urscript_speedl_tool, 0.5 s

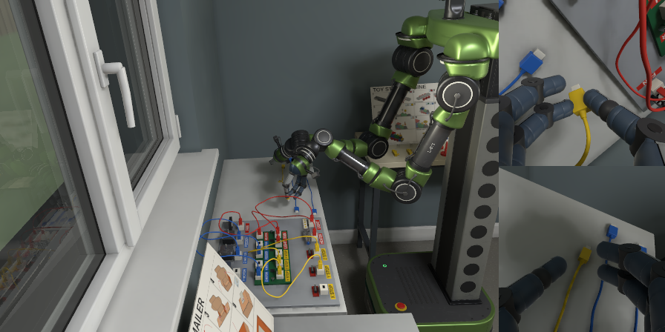R 81 794 1702, -5 53 85, 90 -35 27, 27, tips 0 -22 145, 12 22 147, -12 21 146. L 91 787 1356, -38 91 -15, -67 -38 -63, 11, tips 0 10 145, 12 -23 147, -12 -13 145. Base. Camera 877, -3 44 90, 100 8 0

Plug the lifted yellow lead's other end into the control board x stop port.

speedl(in_tool([-0.046, -0.021, 0.031, 0.00, 0.01, -0.02]), a=5) # right
rq_move(201) # right
set_thumb([0.000, 0.000, 0.000]) # right
set_index([0.000, 0.000, 0.000]) # right
set_middle([0.000, 0.000, 0.000]) # right
speedl(in_tool([-0.034, -0.003, -0.022, -0.05, -0.20, -0.55]), a=5) # left
rq_move(255) # left
set_thumb([0.000, 0.000, 0.000]) # left
set_index([0.000, 0.000, 0.000]) # left
set_middle([0.000, 0.000, 0.000]) # left
set_base([0.000, 0.000, 0.000])
